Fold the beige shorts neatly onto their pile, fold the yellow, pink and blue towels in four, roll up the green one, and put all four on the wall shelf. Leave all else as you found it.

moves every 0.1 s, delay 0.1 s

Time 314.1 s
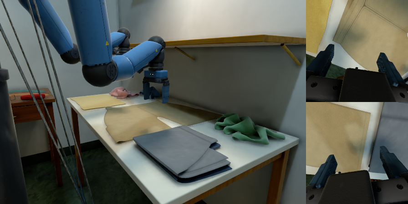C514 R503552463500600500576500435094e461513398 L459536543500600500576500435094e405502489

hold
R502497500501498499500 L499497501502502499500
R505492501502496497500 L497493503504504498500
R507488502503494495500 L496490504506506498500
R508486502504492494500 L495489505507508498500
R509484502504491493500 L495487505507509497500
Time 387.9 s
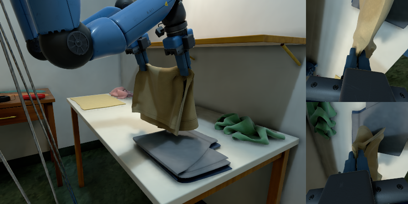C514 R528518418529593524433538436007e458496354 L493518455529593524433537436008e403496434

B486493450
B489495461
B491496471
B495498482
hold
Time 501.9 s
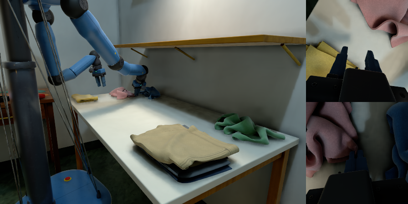C514 R467584638473587542584500554004e446514544 L403565628514599509588491453039e345542570

hold
hold
R501498495
R502496490
R504495486
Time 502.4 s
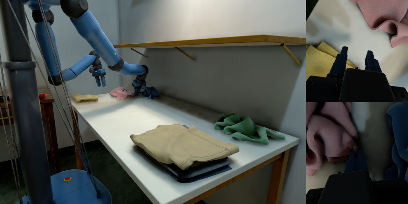C514 R467583637473587542584500554004e446515543 L403565628514599509588491453039e345542570

R505493484
R505492483
R505492482
R505493482 L500500500
R506493482
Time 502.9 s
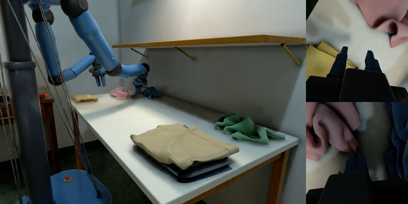C514 R470579627473587542584500554004e444522535 L403565628514599509588491453039e345542570

R505492483
R505493484
R504494486
R503496489
R502497494
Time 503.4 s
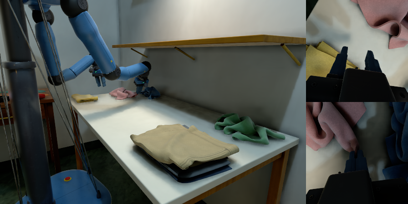C514 R472575619473587542584500554004e443527528 L403565628514599509588491453039e345542570

hold
hold
R500500500
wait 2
L511500492499498500500
L522500484499496500500
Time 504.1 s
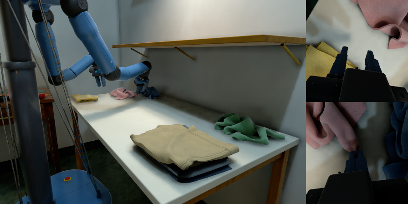C514 R473575618473587542584500554004e443527527 L403565628514599509588491453039e345542570

L529501480499494500500
L532502479499493500500
L533504479498493500500
L533506481498493499500
L531508485498492499500
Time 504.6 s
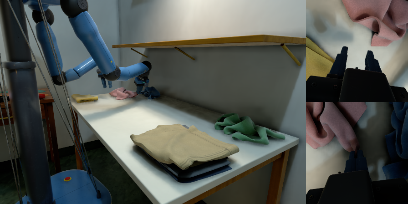C514 R473575618473587542584500554004e443527527 L418566618513599509593491464039e351541572

L527508490498492500500
L522511495497494502500
L518515500496496504500
L514520502496498505500
L511524502496500505500
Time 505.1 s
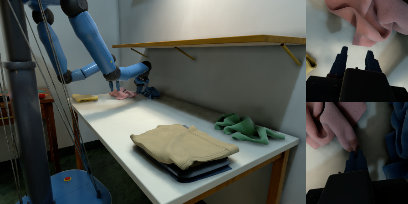C514 R473575618473587542584500554004e443527527 L431571613510599506597492475039e360539575

L508524502497500505500
L506520502497500504500
L503512501
hold
hold
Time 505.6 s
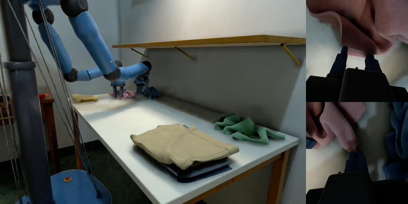C514 R473575618473587542584500554004e443527527 L436583614500600500597500476039e366537578

hold
hold
hold
L500500500
L500502500
L500503500
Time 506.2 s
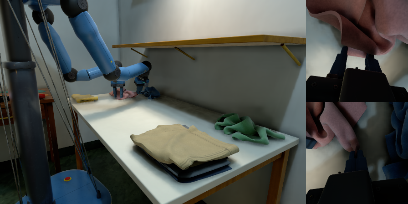C514 R473575618473587542584500554004e443527527 L436583614501600500597499476039e366537578

L499503500
L500503500
L500503500
L500503500
L500504500
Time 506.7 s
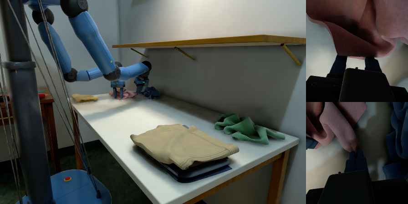C514 R473575618473587542584500554004e443527527 L436585614501600500597499476039e366537578

L500504500
L499503500
L499503500500500501493
hold
hold
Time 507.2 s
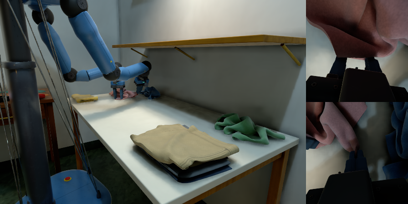C514 R473575618473587542584500554004e443527527 L436586614501600500597499476039e365537578

L499504499
hold
hold
L499503500500500501495
hold
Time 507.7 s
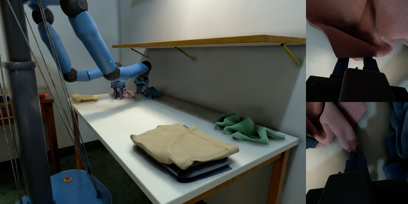C514 R473575618473587542584500554004e443527527 L436586614501600500597499476028e365537578

L498504500
hold
L498504500500500501494
hold
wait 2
L498504500499500501494
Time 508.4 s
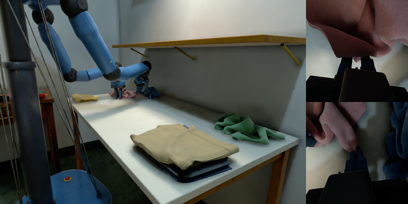C514 R473575618473587542584500554004e443527527 L436586614501600500597499476022e365537578

hold
hold
hold
L498504500500500501494
hold
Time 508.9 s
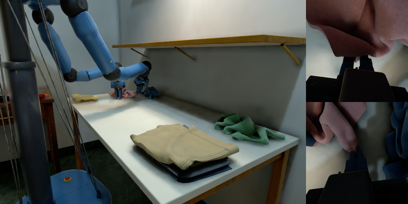C514 R473575618473587542584500554004e443527527 L437586614502600500597498476011e365537578

hold
hold
L498504500500500502496
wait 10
L498503499
hold
L498504500
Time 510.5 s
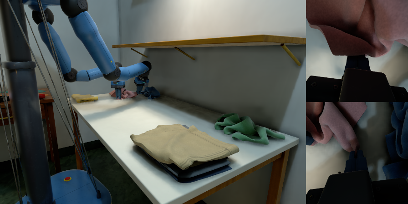C514 R473575618473587542584500554004e443527527 L436586614501600500597499476006e366537578

hold
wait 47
R501500500499503500500 L498502499500497500500
R502499501499505499500 L497499498501495500500
R502498501499507498500 L496496497501494499500
R503498500498508498500 L496492497501493499500
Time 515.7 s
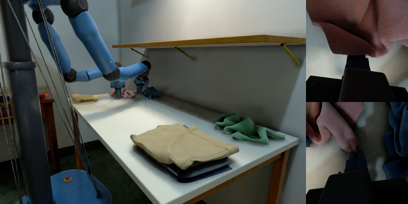C514 R473575618476587543587500549004e443528527 L436585614502600501598499480006e365538577

R503498500497508498500 L496490497502491499500
R503498500497509498500 L497490497502491498500
R503498501498510498500 L497490497502491498500
R504498501498510498500 L496489497502491498500
R504498500497510498500 L496489496502491498500
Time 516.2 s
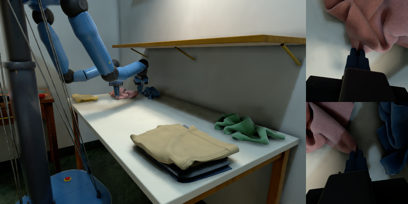C514 R475574618487590542594498534004e440529526 L434580612505600505600496496006e361539575

R503498500497509498500 L496489496502491498500
R503498500497508498500 L497490497502491498500
R503498500498508498500 L497491498502492498500
R503498500498507498500 L497493498502493498500
R502499499498506499500 L498494498501495499500
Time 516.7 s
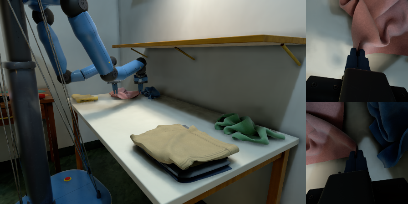C514 R477573618496592539598496519004e439529527 L432575611508599510599491512006e358540573

R501499500499504499500 L499496499500497500500
hold
hold
hold
hold
B499496500
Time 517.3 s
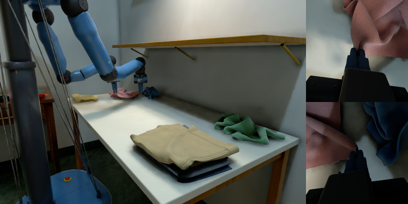C514 R478573618499593537599495515004e438529528 L432574610507599510598491516006e358540573

B496489500
B494480500
B491473500
L502499497501500500500 B489466500
L501499498 B487460500
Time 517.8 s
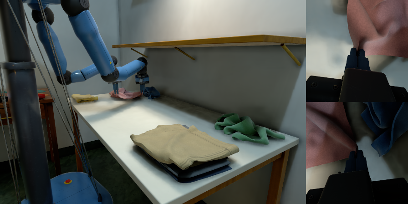C514 R482573609499593537599495515004e442529520 L436574602508599510598491516006e362540565

B486456501
B485453501
B484450500
B483448500
B483448501
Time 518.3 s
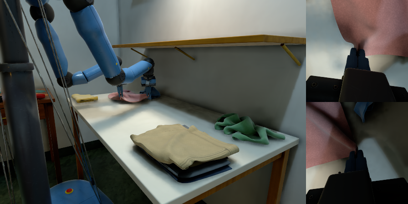C514 R494573585499593537599495515004e454529497 L448574578508599511598491516006e373540542

B484450501
B485453500
B486457500
B487462501
B489467500
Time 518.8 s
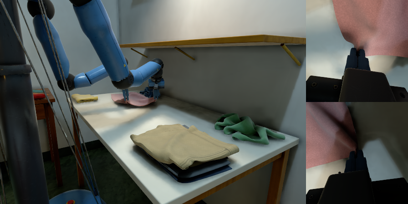C514 R506572561499593538599495515004e466529472 L460573553508599511598491516006e385540517

B492473500
B494481500
B496490500
B497496502
B492496509
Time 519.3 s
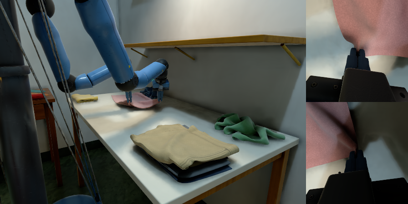C514 R511572550499593538599495515004e472529460 L465573542507599511598491516006e391540505

B482491520
B471484532
B462479541
R499496495501500500500 B455475549
B451472555
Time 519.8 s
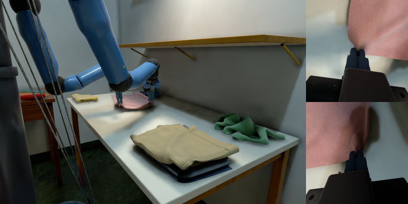C514 R494573547495593537597495526004e466529454 L449574534506599511596491527005e382540491

B449470557
B450471557
B453473554
B457475548
B464479540
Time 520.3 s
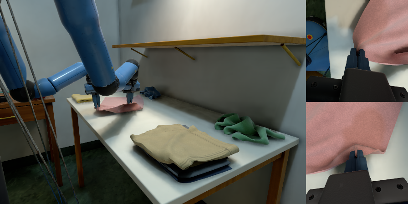C514 R463572535487593535589495545004e456529438 L422573513504599513588490547005e365540457

B473485531
B483492519
hold
hold
hold
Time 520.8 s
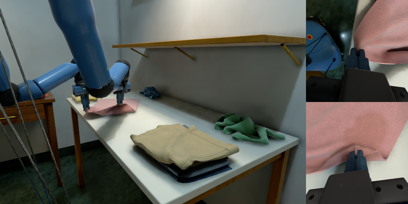C514 R452572528484593534585495552004e452529430 L413573503503599513584490553005e360540439

hold
hold
hold
hold
hold
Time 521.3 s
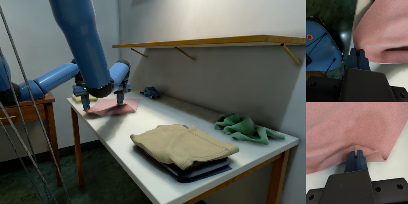C514 R452572528484593534585495552004e452529430 L413573503503599513584491553005e360540440

hold
hold
hold
hold
hold
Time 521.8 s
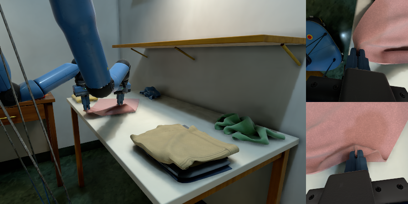C514 R452573529484593534585495552004e452529430 L413574504503599513584491553005e360540440

hold
R507500498499500500500 L503500499
R514500496 L506499497499500500500
R518500494498499500500 L508499496
R519500493497499499500 L509500496499500500500
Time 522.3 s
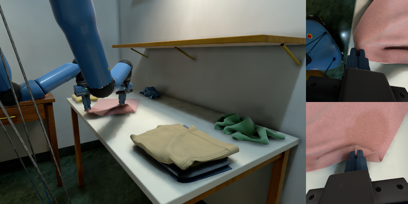C514 R456573528484593533585496552004e453529430 L415573503503599512584491553005e361540440

R520500494497499499500 L510500495499500500500
R522500493497500499500 L510499495499500500500
R523500493497500499500 L511499494499500500500
R523500492497499499500 L512499493498500500500
R523500491497499499500 L513500492
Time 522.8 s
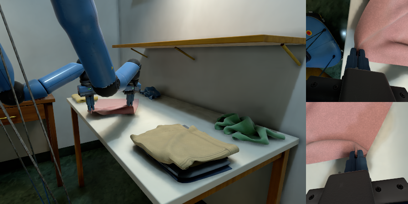C514 R468573524486595528585498553004e457528430 L421573500503599510584492553005e363539441

R522500489497500499500 L512500491498500500500
R521501489497500499500 L512500490
R520501488496499499500 L512500489498501500500
R519500487497500498500 L512500488
R518500487498500498500 L512500486498500501500
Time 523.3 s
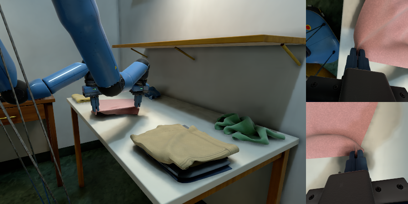C514 R479573517486597521584500554004e462528430 L428573495503600507585493553006e367538442

R518501486 L511501485
R517501487499500499500 L511502485498500501500
R517502487 L512503484
R516502487500501498500 L512503484498500501500
R515503487499501498500 L511504483498500502500
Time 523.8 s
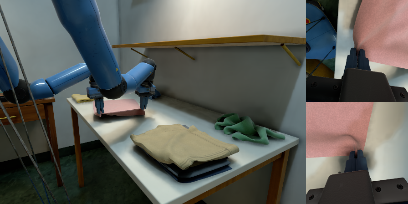C514 R487575509487597518584501554004e464529426 L436574487503600505585495553006e370537441

R515502488 L511504483
R514503489500500498500 L511504483498500501500
R513503489500500498500 L511505482
R512503490 L510505483498500501500
R512503490500501498500 L509505483
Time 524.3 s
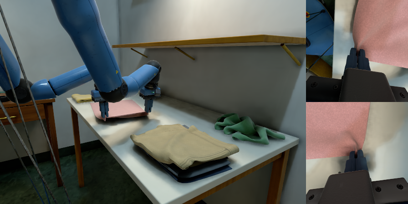C514 R494577502488598517584501554004e465531422 L443576479502600503585496553006e373537440

R511503491499501498500 L509505483498500502500
R510503492 L508504484
R509503492 L507504485
R508503493500500499500 L506505486
R507502494 L506504486498500501500
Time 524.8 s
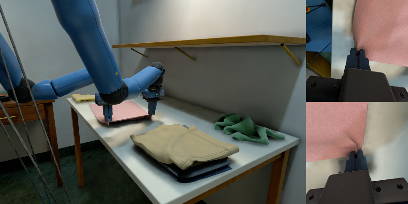C514 R498579497489598515584501554004e466532419 L449578471501600502584498553006e376536438

R506502495500500498500 L504504488
R504501498 L501503492
hold
hold
hold
hold
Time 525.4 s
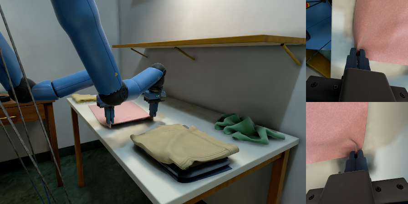C514 R500580495490599514584501554004e466533418 L451580467501600501584499554006e377536437

R502503500501501499500 L498505498
R502507499 L499510498
R501508498 L499512498
R501507499 L498510498499500502500
R501505499 L498508498
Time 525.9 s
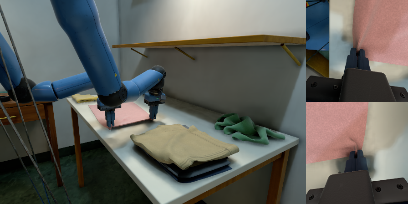C514 R500582494490598514584500554004e466533417 L451583467501600501584499554006e377536437

R501504500 L499507498
R501503500501501499500 L499505498499501501500
R501502500501501499510 L499503499499501501503
R501501501501501499503 L498502499
R500501501500500500505 L498501499499500501507
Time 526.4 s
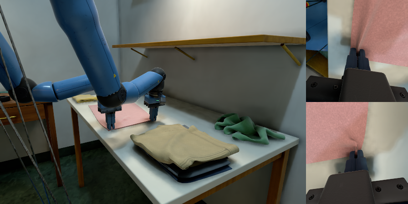C514 R500585493491598515585500553004e465534415 L452586466500600500585500553006e378536437

L498501499
R501500501500500499506 L499501500500500500504
hold
R500500501501500500504 L498500499500500500505
hold
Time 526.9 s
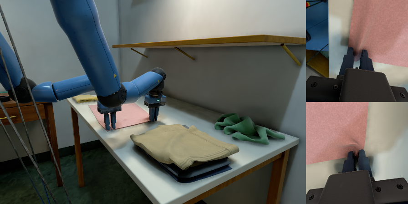C514 R500585493492598515585499553015e465534416 L451586466499600500585501553022e378536437

R501500501500500500503 L498501499500500501505
L498501499
R502499501500500500504 L497500498500500500505
R502499501 L496500498
R502500501500500500504 L497500498500500500505
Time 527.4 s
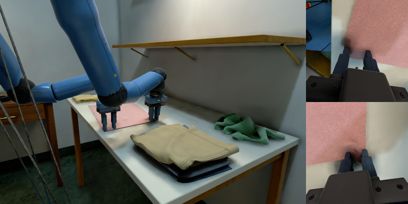C514 R501585494491598515585499553022e466534416 L450586465499600500585501553032e377536437

R502500501 L497500498
R503500502500500500504 L496500497500500500505
R503499502 L496500497
R502499502 L497500498
R501500501 L498500498
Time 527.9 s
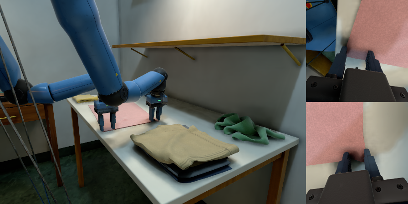C514 R502585495491598515585499553030e467533417 L448586464499600500585501553042e375537436

hold
L499501500
hold
hold
L500500500
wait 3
R500496500 L500497500
R500493500 L500494500
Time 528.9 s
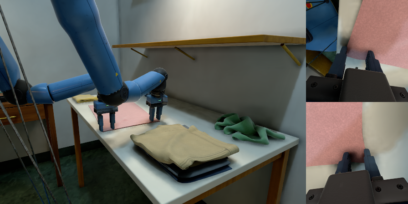C514 R503585495491598515585499553030e467533417 L448586464499600500585501553042e374537436

R500491500 L500492500501501499500
R500491499 L500491500
R500490499 L499491501501500499500
R500490499500500500503 L499491501502500499503
R500490498 L499490501502501499500
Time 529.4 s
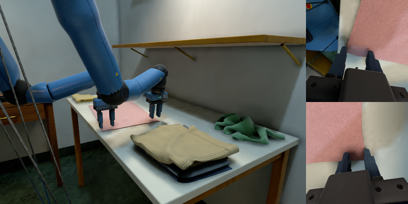C514 R503581495491598515585499553030e467533418 L448582464500600501585499552042e374537435

R500490498 L500490501501501499500
R499490498 L500490502501501499500
R499491498 L499491502502501499504
R500492497499500500500 L498492502502502498500
R500493497499502500503 L498492502502504499500
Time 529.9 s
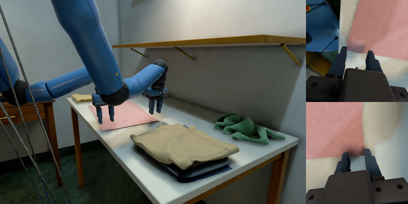C514 R502575494491598516585499553033e467533417 L447577465503600504586496551042e373538435

R499494497500507500500 L497493503502509500500
R498495495500511500503 L496494504502515501500
R496495493500513500500 L493494506503517502500
R495494492500513500500 L492494508503517502500
R494495491500513500500 L490494509503518501500
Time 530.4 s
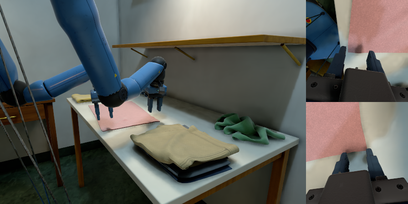C514 R502572491494598516592499540039e465534415 L445573467504600508594494532046e372538435

R492496490500513500504 L488494511503518501503
R491496489500513500500 L487495512503517502500
R491497489500513500500 L487496512503516502500
R491497488500512500500 L486497513502515501500
R490497488500511499504 L486497513502515501500
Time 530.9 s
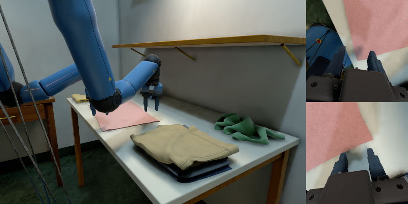C514 R497570486498598517599499516043e461537409 L439570473504599512600496499049e368539435

R490498488500511499500 L487497513503514501500
R490499488500510500500 L487498512503513502500
R491499488500509500500 L487498512502512502500
R491499489500509500503 L487498512502511501500
R492499490500508500500 L488499511502510501500
